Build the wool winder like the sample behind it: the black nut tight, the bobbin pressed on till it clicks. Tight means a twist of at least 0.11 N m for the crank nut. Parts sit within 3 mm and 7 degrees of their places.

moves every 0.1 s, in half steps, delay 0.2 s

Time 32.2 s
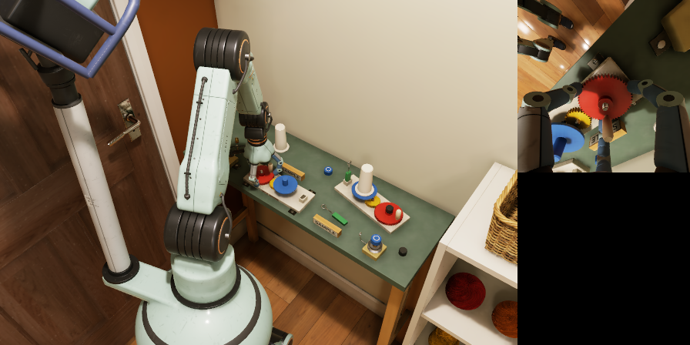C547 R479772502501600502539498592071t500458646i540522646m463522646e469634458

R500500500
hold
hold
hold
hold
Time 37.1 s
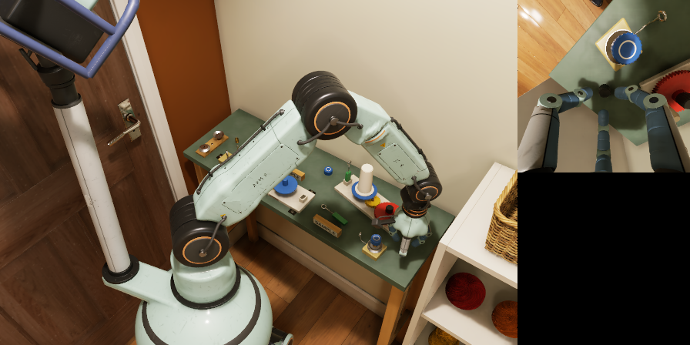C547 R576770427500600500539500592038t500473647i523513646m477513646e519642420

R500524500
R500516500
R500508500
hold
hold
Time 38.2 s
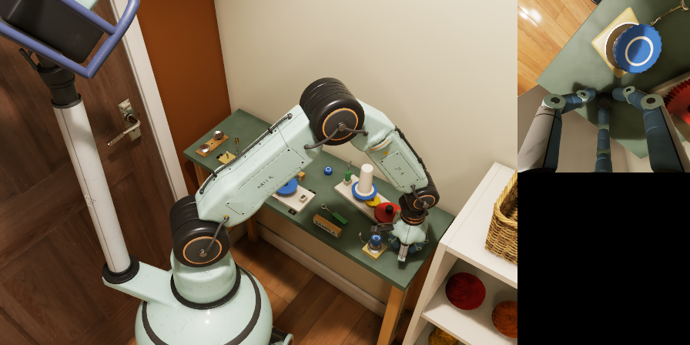C547 R576775427500600500539500592028t500478647i519511646m481511646e522645421

Rt500505500i496498500m504498500
Rt500505500i496498500m504498500
Rt500503500i501500500m500500501
Rt500507496i491494495m510494495
Rt500515492i481489488m519489488
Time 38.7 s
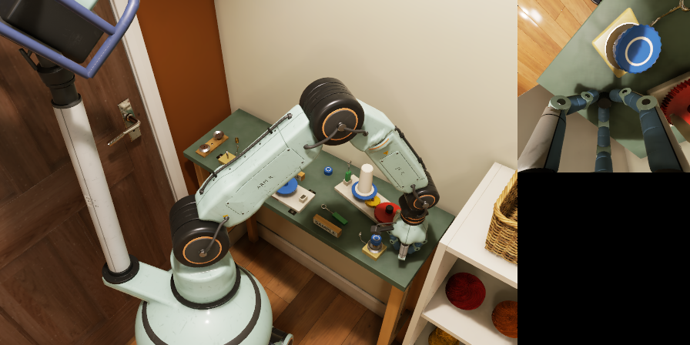C547 R576775427500600500539500592019t500483647i516510647m484509647e522645421

Rt500520488i474485482m526485481
R498490499m525486483
R497468501500498500500t500518490m525488484
R493442508500494500500
R478424517499488502500
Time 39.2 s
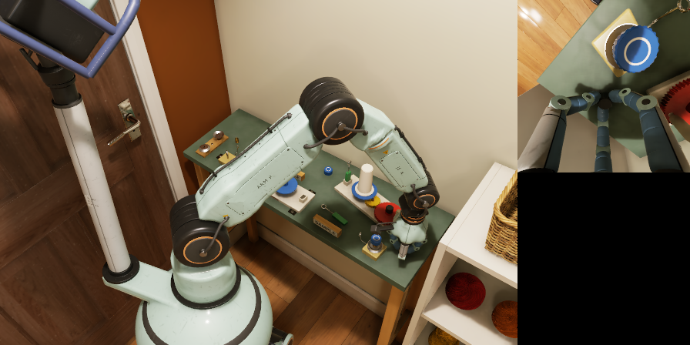C547 R576773427500600500538500593015t500486645i515509645m486507645e520643420

R459422531499482502500
R440434547500480500500
R427452557500480500500
R419470562500478500500
R415486565499478502500
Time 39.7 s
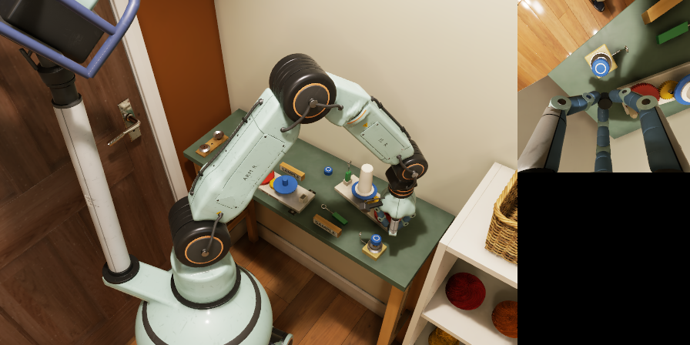C547 R564754437501600500523500597015t500486645i515509645m486507645e505629423

R414496567499478502500m525490484
R414498568501476503500
R414498568502474501500
R413500566502474501500
R413502566499476502500
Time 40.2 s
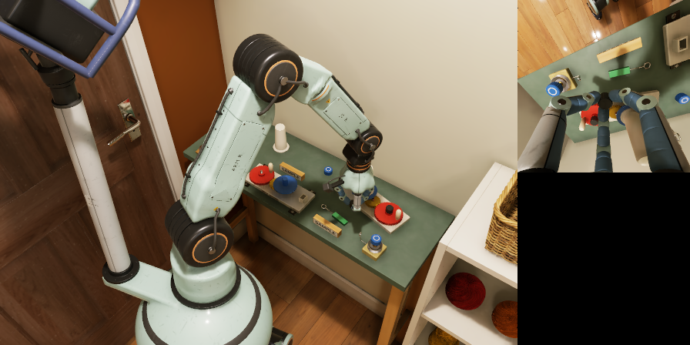C547 R540752455501600500501500600015t500486645i515508646m486508645e490623429

R414500568499476502500
R414500567502474501500
R413500566502474501500
R414500567501476503500
R414500568501478503500i474487483m525489484
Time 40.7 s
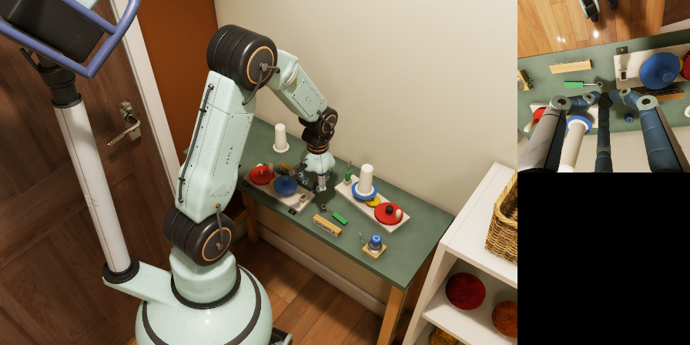C547 R516753473501600500477501597015t500486645i515508646m486508645e479621435

R414500568502478501500
R414504568502478501500
R414508567501478503500
R418516564499480502500
R427524557500482500500t500517491m526490484
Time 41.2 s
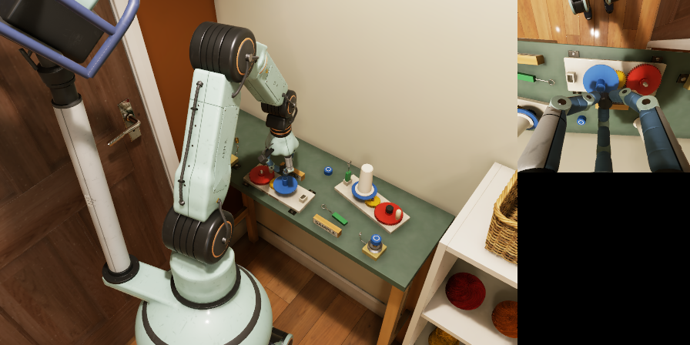C547 R492753492500600500457500590015t500486645i515509646m486508645e471622442

R443532544502486501500
R465536527501492503500
R484528513501496503500
R496512505502498501500
R500502500
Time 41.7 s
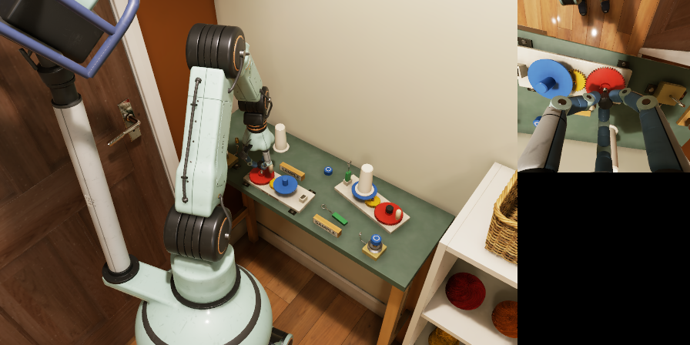C547 R479761502500600499447500585015t500487645i515509646m486508645e467628452

hold
hold
hold
R503502499
R505504498
R505508498
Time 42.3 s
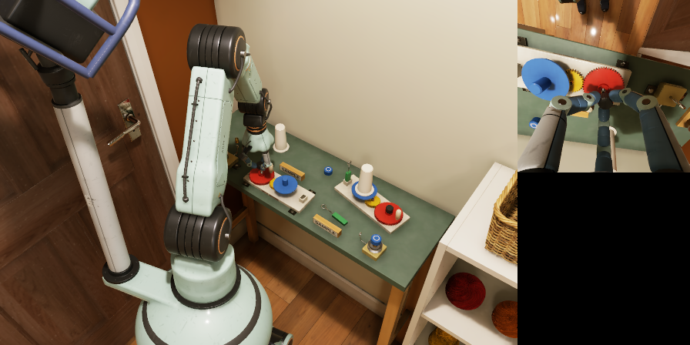C547 R479762502500600500447500585015t500487645i515509646m486508645e468628452

R503510499
R500512500t500516491i473488483m526490483
R498512499
R500512500
R500510500
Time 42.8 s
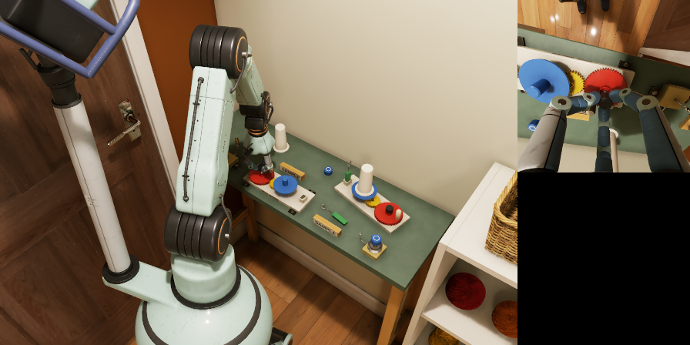C547 R479764502500600500447500585015t500487645i515509646m486508645e468630454

R500510500
R500510500
R500508500
R500506500
R500508500
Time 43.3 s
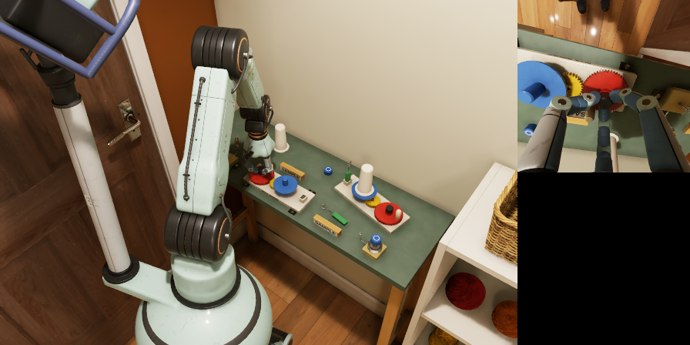C547 R479767502500600500447500585015t500487645i515509646m486508645e469631455

R500500500
hold
hold
Rt501515492i473487482m527491483
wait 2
R500502500500522500500
R500502500500550500500
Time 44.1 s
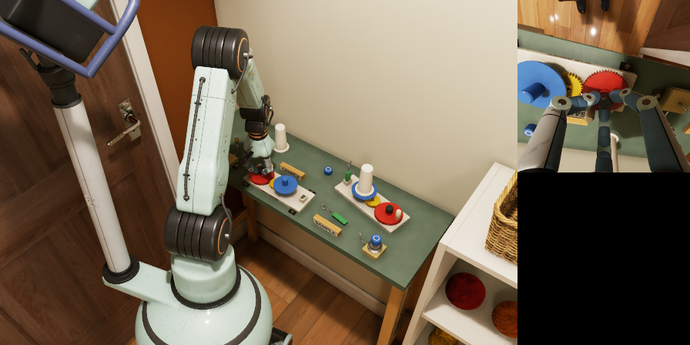C547 R479767502500600500447500585015t500486645i515509646m487509645e469631455

R498502499500576500500
R498502499500596500500
R498502499500608500500
R498502499500608500500t501515492i472488482m525488484
R500502500500608500500
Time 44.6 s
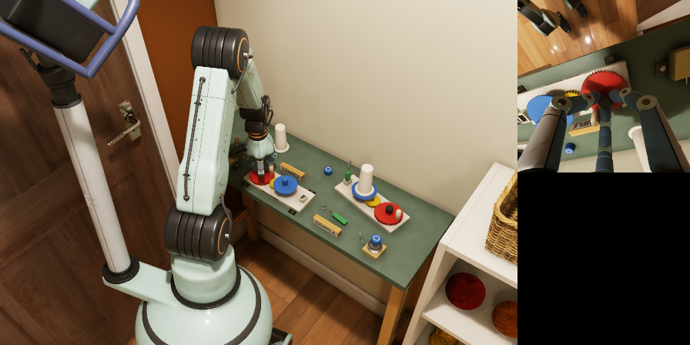C547 R479767501500600500518500598015t500486645i515509646m488511645e469631455

R499502502500610500500
R499502502500610500500t501516491i472489482m523486484
R499502502500608500500t501516491i471488481
R499502502500608500500
R499502502500608500500
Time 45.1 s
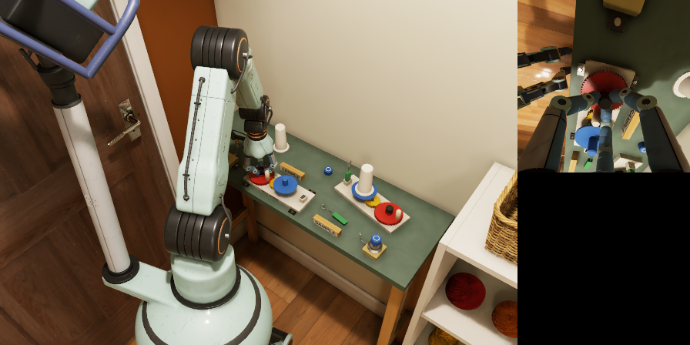C547 R479767502500600500593500536015t500486645i514509645m488511645e468631456

R499502502500610500500t501516491i472489482m523485484
R502502501500610500500
R502502501500608500500
R501504503500608500500
R502504501500608500500
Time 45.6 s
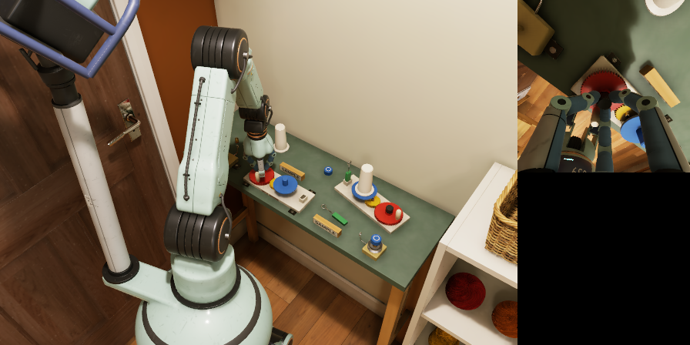C547 R479767502500600500580501440015t500486646i513510645m487510645e468631456

R502502501500606500500
R500502500498590499500
R500502500498570499500t501513494i480490488m519489489
R500502500500542500500t500504498i493496497m507496497
Rt500499500i501500500m499500500
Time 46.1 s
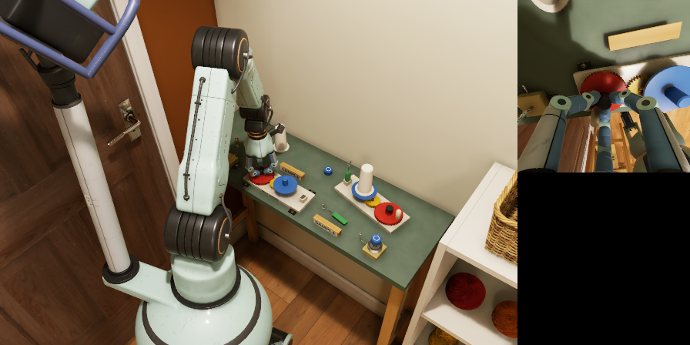C547 R479767502500600500505500400015t500486646i513510645m487509646e469632456

R500504500500486500500t500497500i502502500m498501500
R500504500500462500500t500497500i502502500m497502500
R500502500500434500500
R501500498500410500500
R499500497500400500500t500497500i502500500m499500500
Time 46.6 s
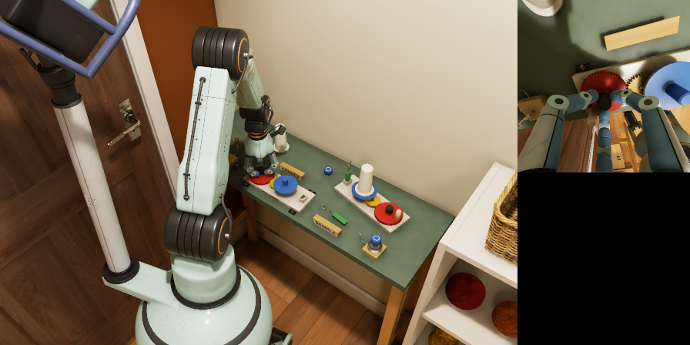C547 R479767502500600500526500403023t500482646i516512646m483511646e469632456

R500500500500400500500m498500500
R500500500500396500500t500497501i503499501
R501500498500398500500
R501500498500398500500
R500500500500398500500
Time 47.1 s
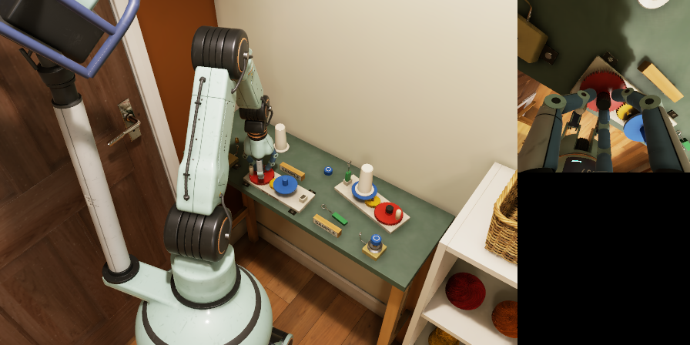C547 R479767502500600500594500465028t500478647i519511646m481512646e469632456

R500500500500398500500
R500500500500398500500
R500500500500398500500
R500500500500398500500
R500500500499398502500
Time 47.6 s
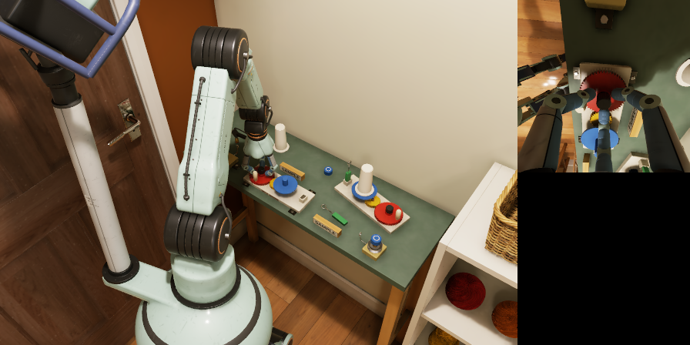C547 R479767502500600500582500558028t500478647i519511647m481512646e468631456

R502500501499398502500
R502500501500398500500
R500500500500398500500
R500500500500398500500
R500500500500398500500
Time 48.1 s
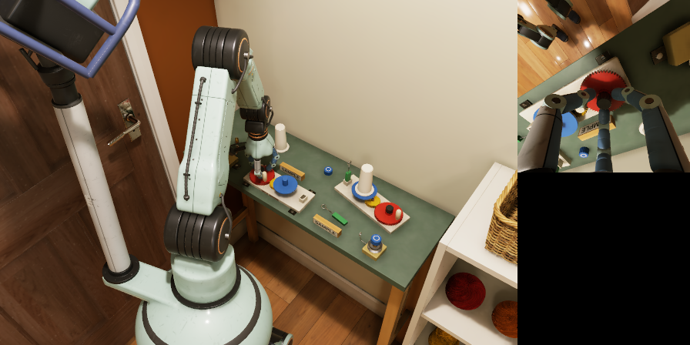C547 R479767502500600500499500600028t500478647i519511647m481512646e469632456

R500500500500398500500
R500500500500396500500
R500500500500398500500
R500500500500398500500
R500500500500396500500
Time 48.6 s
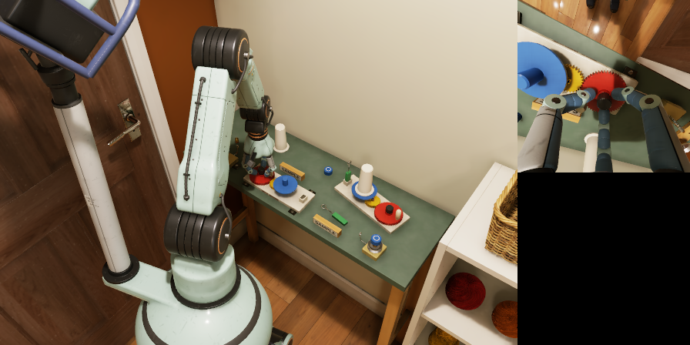C547 R479767502499600500417499556028t500478647i519511647m481512646e469632456

R500500500500396500500
R500500500500398500500
R500500500500400500500
R500500500500398500500
R500500500500400500500
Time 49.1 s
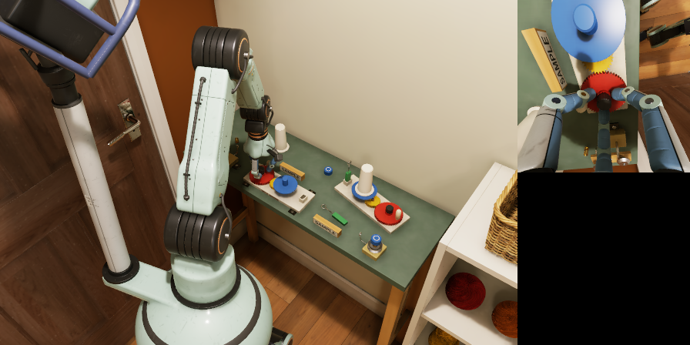C547 R479767502499600500407499464028t500478647i519511647m481512646e469632456

R500500500500414500500
R500500500500430500500t500506500i496498500m503497501
R500500500500452500500
R500500500500474500500t500506500i495497500m504497500
Rt500506500i495497500m505497500
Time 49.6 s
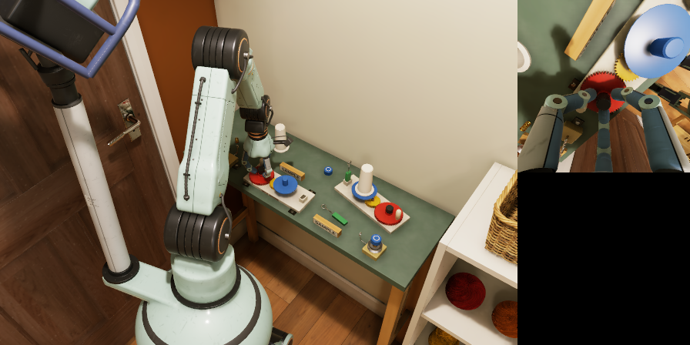C547 R479767502500600500454500411022t500482647i517510647m483510647e469632456

R500500500500498500500t500501500i495497500m501499500
Rt500505497i495497497m506497497
Rt500513493i485491491m516491491
R500502500500504500500t500521488i477487483m525486483
R500500500500522500500t500522487i475485481m527485481
R500500500500546500500i475486482
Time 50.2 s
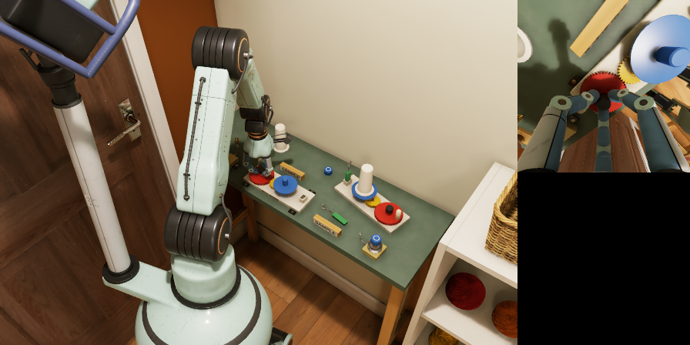C547 R479767502500600500458500409016t500485647i513508647m485508647e469632456

R500500500501574498500t500521488
R498498499501592498500m525484482
R498498499500600500500
R500500500500602500500
R500500500500604500500
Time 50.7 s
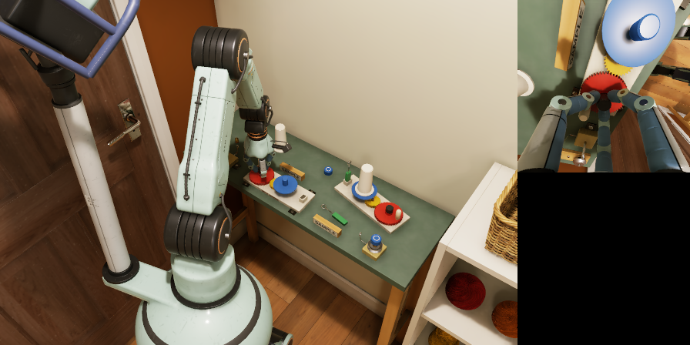C547 R479767502500600500414500450015t500485646i513507646m486509646e469632456

R500498500500602500500
R500498500500602500500
R499500502500602500500
R501500503501602498500
R502498501501602498500
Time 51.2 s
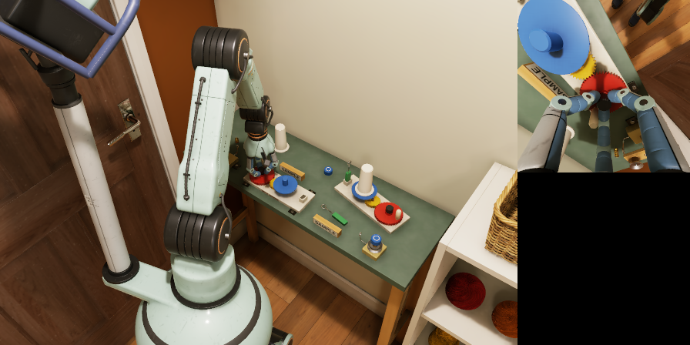C547 R479768502500600500410500543015t500485646i513507646m486509646e469632456

R502498501500602500500
R502500501502602501500
R502500501502602501500
R502498501500602500500
R502500501500602500500
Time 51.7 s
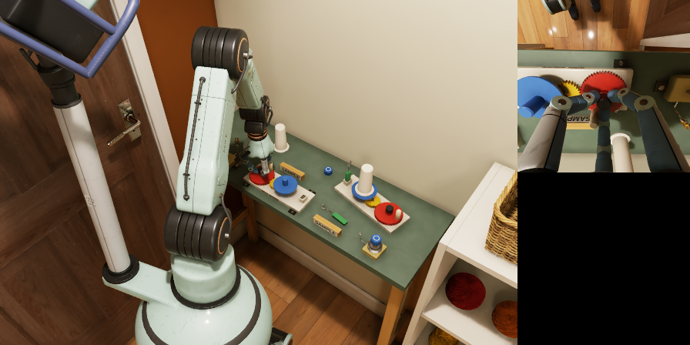C547 R479768502500600500484500599015t500485646i514507646m486509646e469632456

R502500501500602500500i473487482m523483483
R502498501500602500500
R502500501500602500500
R503500499500604500500
R503498499500604500500
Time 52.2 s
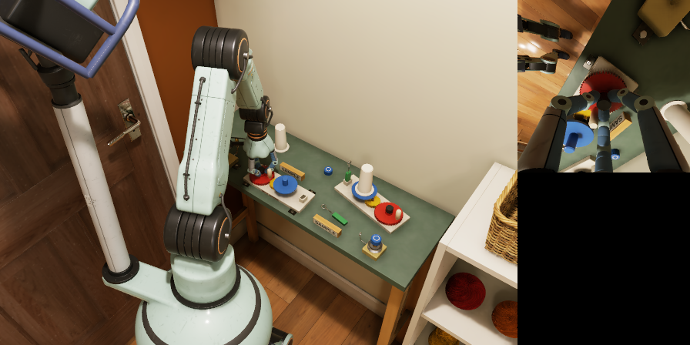C547 R479768502500600500572500570015t500485646i513507646m486508646e469632456

R503500499501602498500
R503500499501600498500
R503500499500602500500
R503500499500604500500
R501500498500602500500
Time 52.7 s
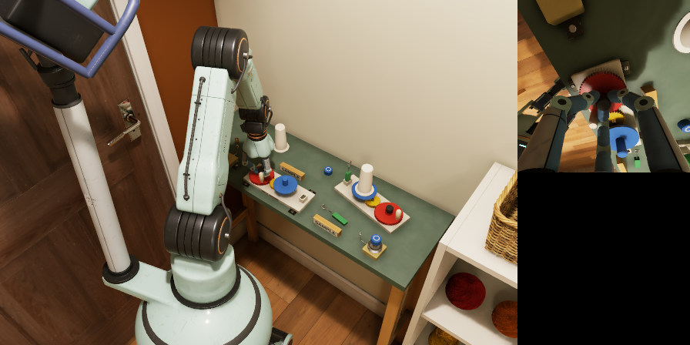C547 R479768502500600500598500480015t500485646i513507646m486508646e469632456

R501500498500602500500
R501500498500602500500
R501500498500600500500
R501500498500586500500
R501500498500568500500t500516492i480489487m519488488
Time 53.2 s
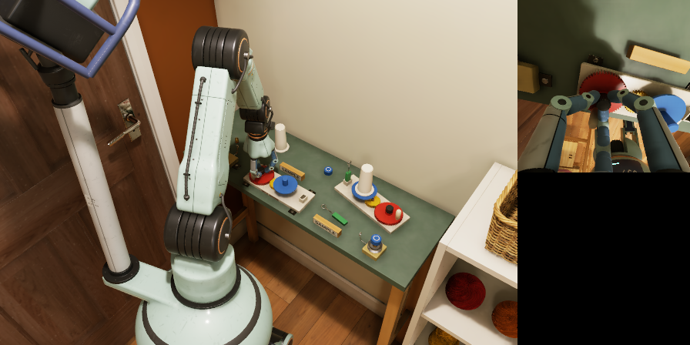C547 R479768502500600500540500408015t500485646i513508646m485508646e469632456

R501498498500540500500t500506498i493496497m507496497
Rt500499500i501501500m499500500
R500500500498488499500t500497500i503502500m498501500
R500500500498468499500t500496499i504503499m496502499
R500500500500462500500t500495500i505503500m496503500
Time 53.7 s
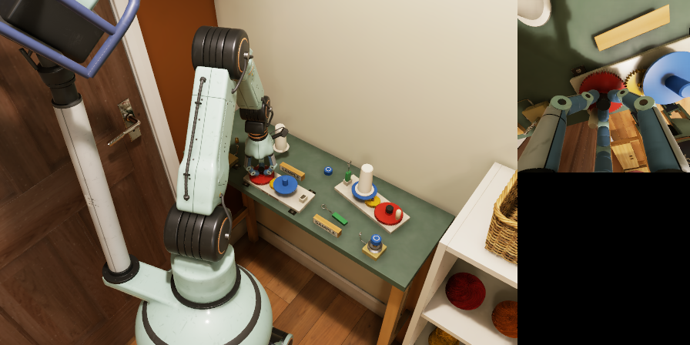C547 R479768502500600500500500400019t500483647i514508647m484508647e469632456

R500500500500464500500t500496500
R500500500500466500500t500498500m499501500
R500500500500466500500
R500500500500466500500
R500500500500462500500
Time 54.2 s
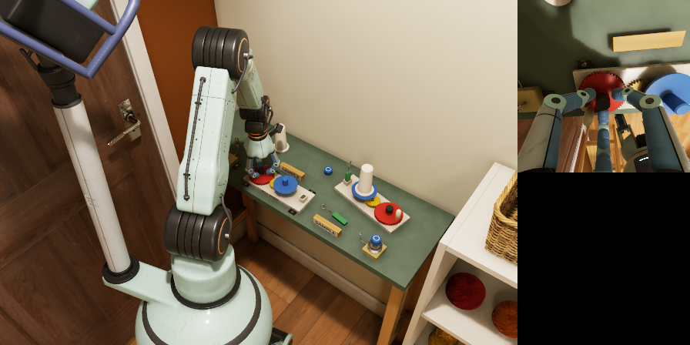C547 R479768502500600500533500406029t500478647i519511646m480511646e469632456

R500500500500438500500
R500500500500412500500
R500500500499402502500
R500500500499398502500
R500500500500398500500
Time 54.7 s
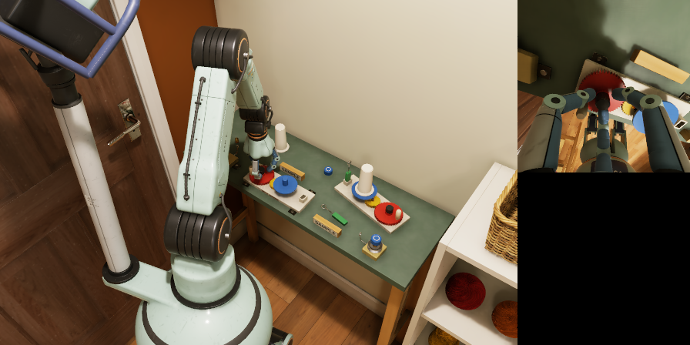C547 R479768502500600500580500440029t500478647i519511646m480511646e469632456

R500500500500398500500
R500500500500398500500
R500500500500398500500
R500500500500398500500
R500500500500398500500
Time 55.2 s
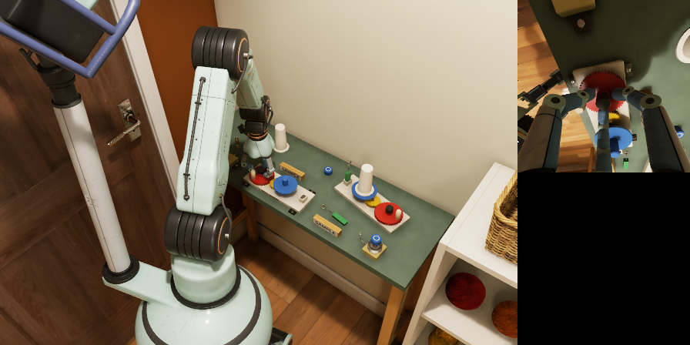C547 R479768502500600500595500532029t500478647i519511646m480511646e469632456

R500500500500398500500
R500500500500398500500
R500500500500398500500
R500500500498396499500
R500500500498398499500
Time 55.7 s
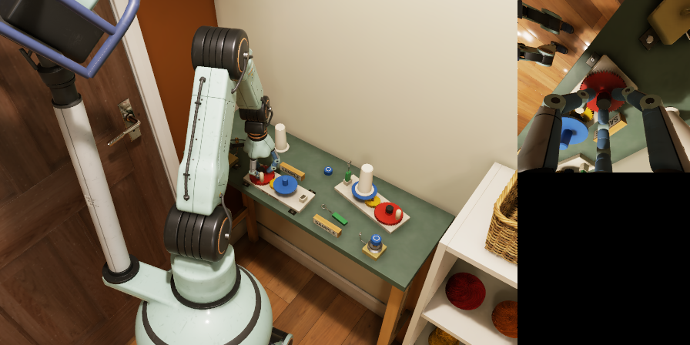C547 R479768502500600501528499596029t500478647i519511646m480511646e469632456

R500500500499398502500
R500500500499398502500
R500500500500398500500
R500500500500398500500
R500500500500398500500
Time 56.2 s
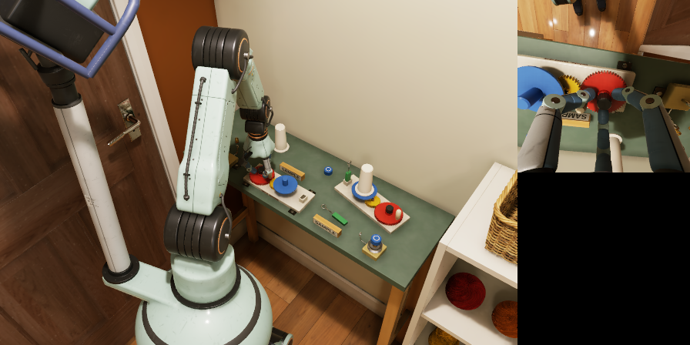C547 R479768502500600500437500577029t500478647i519511646m480511646e469632456

R500500500500398500500
R500500500500398500500
R500500500500398500500
R500500500500398500500
R500500500500396500500
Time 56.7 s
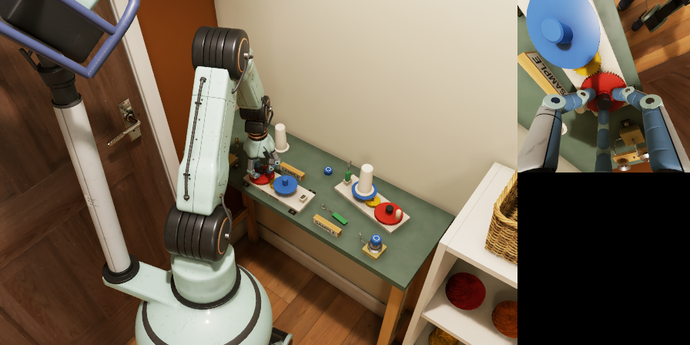C547 R479768502500600500400500492029t500478647i519511646m480511646e469632456

R500500500500400500500
R500500500500414500500
R500500500500432500500t500505500i496498500m504498500
R500500500500454500500
R500500500500474500500t500505500i496498500
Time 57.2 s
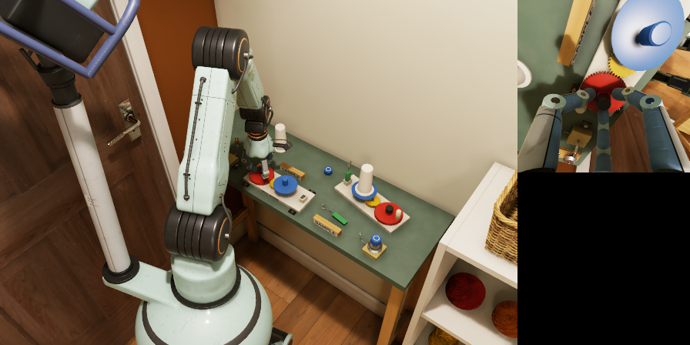C547 R479768502500600500443500418029t500478647i519511646m480511646e469632456

R500500500500488500500t500505500i496498500m504498500
Rt500505500i496498500m504498500
Rt500500499i498499500m500501500
R500502500500500500500t500508496i491494495m510495495
R500502500500504500500t500516492i481489488m520489488
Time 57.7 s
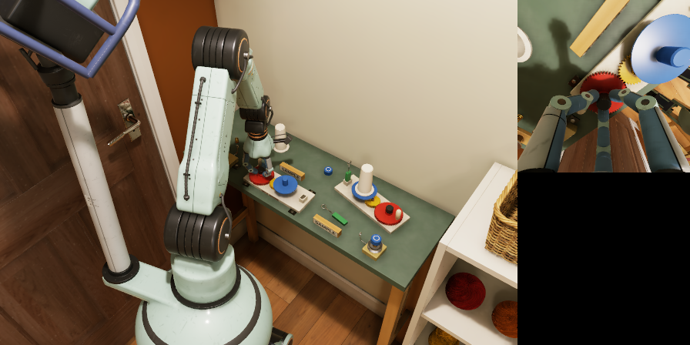C547 R479767502500600500458500409019t500483647i515509647m484509647e469632456

R500500500500524500500t500522488i475485482m526485482
R500500500500546500500
R501500498500572500500
R501500498500592500500t500520489m524485483
R500500500500600500500i475487483
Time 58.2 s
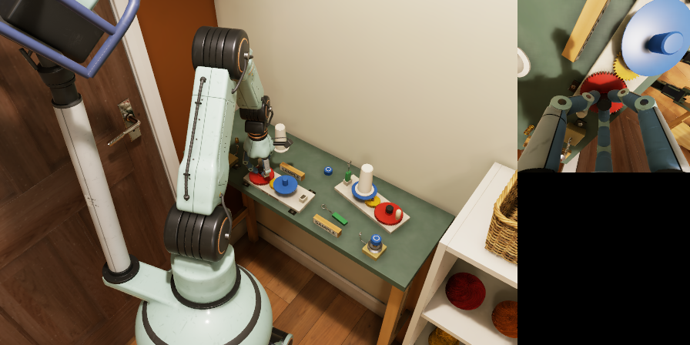C547 R479768502500600500431500428015t500485646i514507646m486509646e469632456

R500500500500604500500
R500500500500604500500
R500500500500602500500
R500500500500602500500
R500500500500602500500
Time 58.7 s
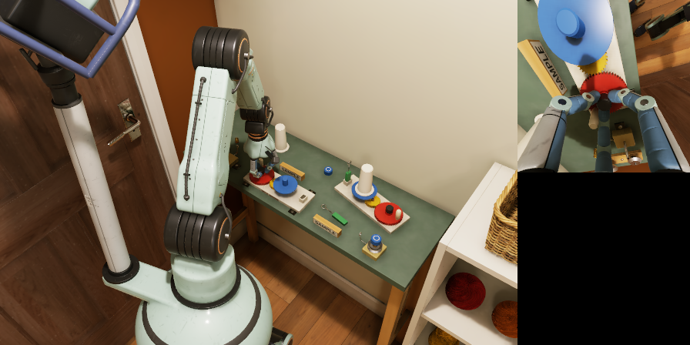C547 R479768502500600500401500515015t500486646i514508646m486509646e469632456

R500500500500604500500
R499500502500604500500
R499500502500604500500m523484483
R502500501500602500500
R502500501500600500500
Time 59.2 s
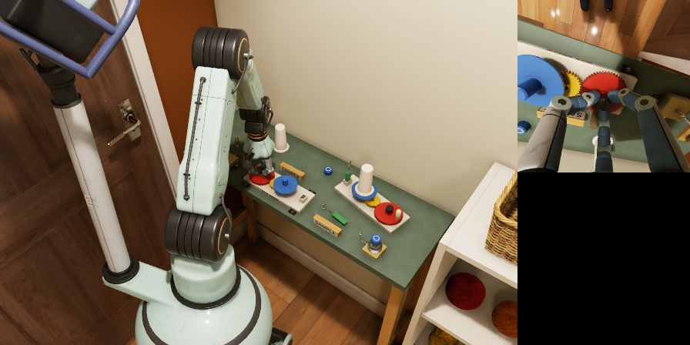C547 R479768502500600500457500590015t500485646i514508646m486509646e469632456

R502500501500602500500
R502500501500604500500
R502500501500604500500
R502500501501602498500
R502500501501602498500
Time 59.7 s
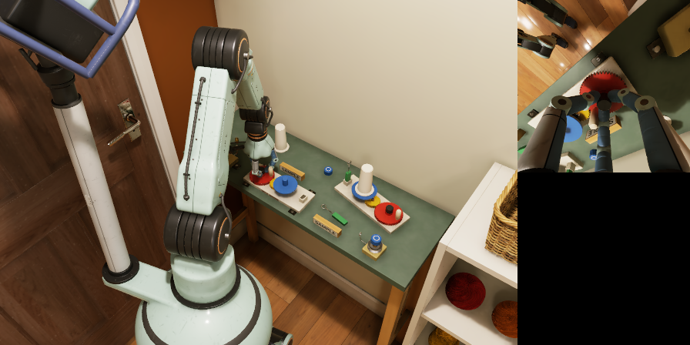C547 R479768502500600500549500587015t500485646i514507646m486508646e469632456

R502500501500602500500
R502500501500602500500i474488483m522484484
R503500499500604500500
R503500499500602500500
R503500499500602500500
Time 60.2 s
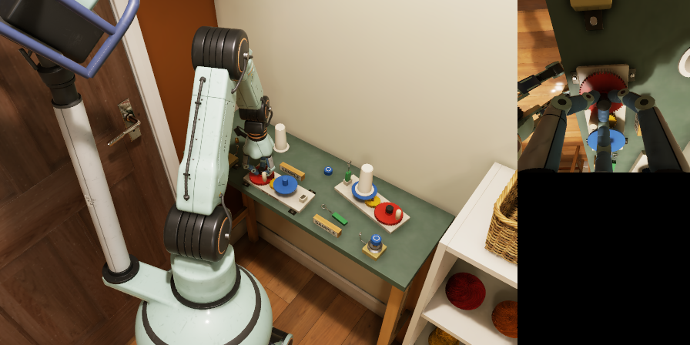C547 R479768502500600500600500509015t500485646i513508646m486508646e469632456

R503500499501602498500
R503500499501604498500
R501500498500602500500
R501500498500602500500
R501500498500600500500
